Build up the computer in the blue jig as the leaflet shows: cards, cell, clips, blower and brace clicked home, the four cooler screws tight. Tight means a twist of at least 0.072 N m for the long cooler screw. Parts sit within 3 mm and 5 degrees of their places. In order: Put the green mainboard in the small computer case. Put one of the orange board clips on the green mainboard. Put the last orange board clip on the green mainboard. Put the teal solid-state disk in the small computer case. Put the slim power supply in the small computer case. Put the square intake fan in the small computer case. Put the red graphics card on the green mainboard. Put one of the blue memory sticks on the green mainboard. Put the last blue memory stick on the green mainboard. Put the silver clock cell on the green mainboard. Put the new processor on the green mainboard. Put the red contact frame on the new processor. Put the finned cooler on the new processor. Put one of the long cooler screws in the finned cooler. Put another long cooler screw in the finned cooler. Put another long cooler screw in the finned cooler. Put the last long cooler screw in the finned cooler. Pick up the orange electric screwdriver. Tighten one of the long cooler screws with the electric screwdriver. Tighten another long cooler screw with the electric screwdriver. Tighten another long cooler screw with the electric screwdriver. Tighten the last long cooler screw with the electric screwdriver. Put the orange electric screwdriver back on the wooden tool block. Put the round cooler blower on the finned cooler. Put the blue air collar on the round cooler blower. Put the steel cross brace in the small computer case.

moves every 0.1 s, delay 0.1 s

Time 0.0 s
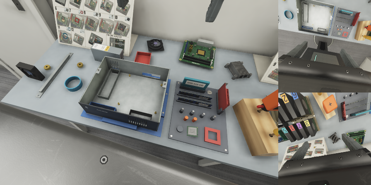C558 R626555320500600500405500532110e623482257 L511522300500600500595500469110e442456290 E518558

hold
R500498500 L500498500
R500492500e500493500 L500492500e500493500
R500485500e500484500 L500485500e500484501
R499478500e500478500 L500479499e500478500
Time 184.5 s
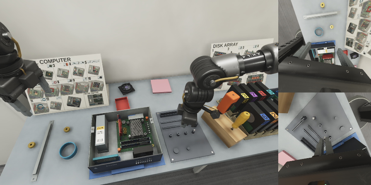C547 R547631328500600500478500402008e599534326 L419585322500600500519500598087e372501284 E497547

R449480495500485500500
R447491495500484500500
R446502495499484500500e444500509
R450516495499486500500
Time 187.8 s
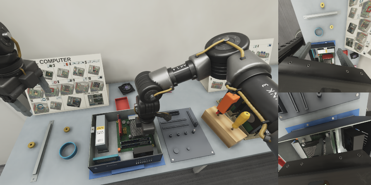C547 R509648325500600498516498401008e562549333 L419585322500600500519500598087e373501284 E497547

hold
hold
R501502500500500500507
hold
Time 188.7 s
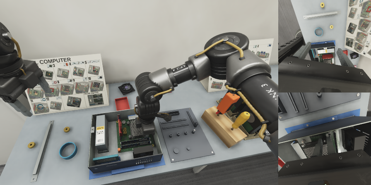C547 R510648325500600498516498401015e562549333 L419585322500600500519500598087e373501284 E497547

R500478500
R501468500
R506464500
R514466501500502500505
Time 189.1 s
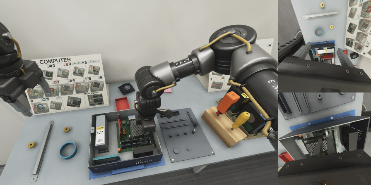C547 R510640325500600498516498401015e563543333 L419585322500600500519500598087e373501284 E497547

R529473503500504500500e530476496
R543481505500505500500
R552489506500506500500
R556494506500507500500
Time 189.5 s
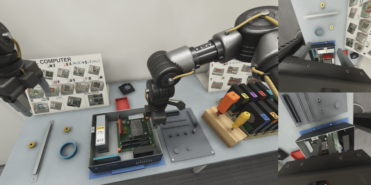C547 R521628326500600498511498401020e576533331 L420585322500600500519500598087e373501284 E497547

R556501506500507500500
R555508505500506499500e551504485
R555515505501506499500e548508483
R553519506501507500500e546513481
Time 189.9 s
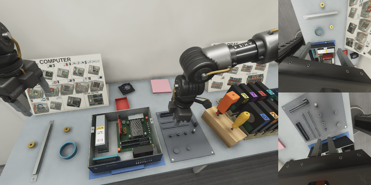C547 R547629329500600499500499400020e604534324 L419585322500600500519500598087e372501284 E497547

R550524505501506500500
R545527505501505500500
R532529503500504500500
R518528502
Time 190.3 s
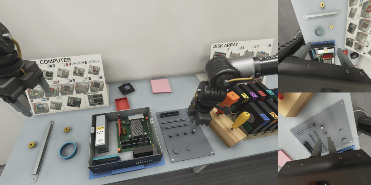C547 R567640331499600500492500400020e620543316 L419585322500600500519500598087e372501284 E497547

R507521501500501499500
R501512501
hold
R500501500
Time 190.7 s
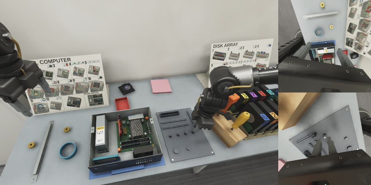C547 R571648331500600499490499401020e621547316 L419585322500600500519500598087e373501284 E497547

hold
R500500500
hold
hold
R500502500
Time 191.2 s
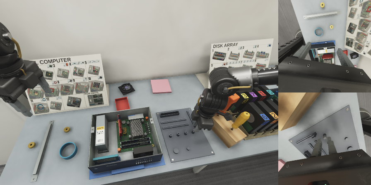C547 R571648331500600500490500400020e620547316 L419585322500600500519500598087e372501284 E497547

R500505500
R500509499
R500512499
R500511500
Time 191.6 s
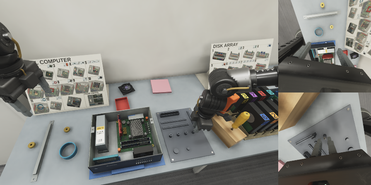C547 R571650331500600500490500400020e620549316 L419585322500600500519500598087e372501284 E497547

R499507500
hold
R500500500501500500500
R501500500501500500487
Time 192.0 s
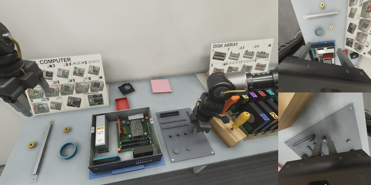C547 R570653331500600500490500400020e620551316 L419585322500600500519500598087e373501284 E497547

hold
hold
hold
hold
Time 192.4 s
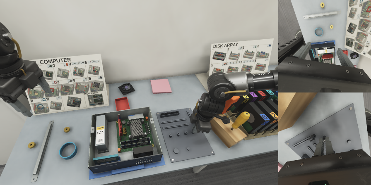C547 R571653331500600500490500400008e620551316 L419585322500600500519500598087e372501284 E497547

hold
R500496500500500500497e499493502
R499491500e499491501
R498480500e501486499
R495471500e501480499
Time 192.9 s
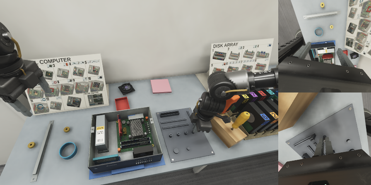C547 R570651331500600500490500400007e620547316 L419585322500600500519500598087e372501284 E497547

R483466501500498500500
R471465503499497500500
R460468505499497500500
R453473505500496500500
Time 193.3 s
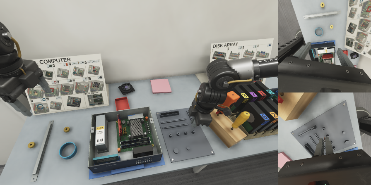C547 R564638332500600500492500400007e616540319 L419585322500600500519500598087e372501284 E497547

R450478505500495500500e456482518
R450481505500495500500
R449483505500496500500
R448486505500496500500
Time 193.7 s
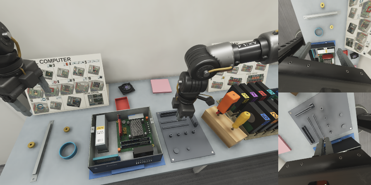C547 R541626334500600500500500400007e593531327 L419585322500600500519500598087e373501284 E497547

R446489506500495500500
R446493506500495500500e448494507
R446496506500495500500e448498505
R446500506500495500500e448500502
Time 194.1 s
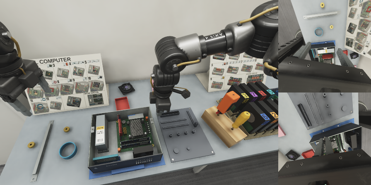C547 R518622337500600500506500400007e570529331 L419585322500600500519500598087e373501284 E497547

R448506505500495501500
R450511505501495501500
R457520505501496500500
R466528504500497500500
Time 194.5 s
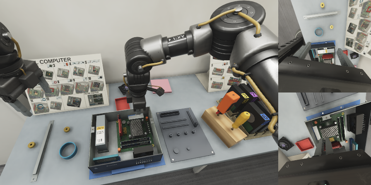C547 R496626339500600500514500401007e549534330 L419585322500600500519500598087e373501284 E497547

R480533502
R491532501
R499524501
R501513501
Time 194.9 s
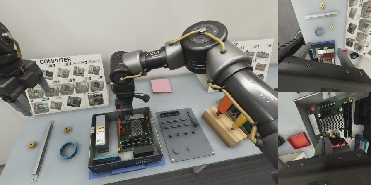C547 R488639340500600499516499401007e542544330 L419585322500600500519500598087e373501284 E497547

R501505500
hold
R500500500
hold
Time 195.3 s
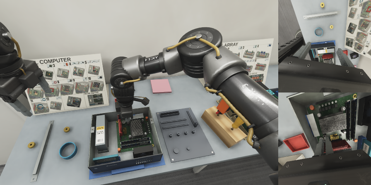C547 R488641340500600500515500401007e542545330 L419585322500600500519500598087e373501284 E497547

hold
R501502500
R501505500500499500500
R501507500
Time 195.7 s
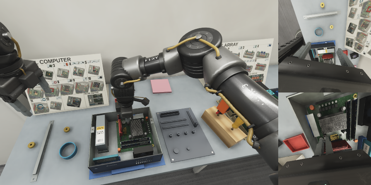C547 R488642340500600500516500401007e542545330 L419585322500600500519500598087e373501284 E497547

R500508499
R500507499
R500505500
R500503500
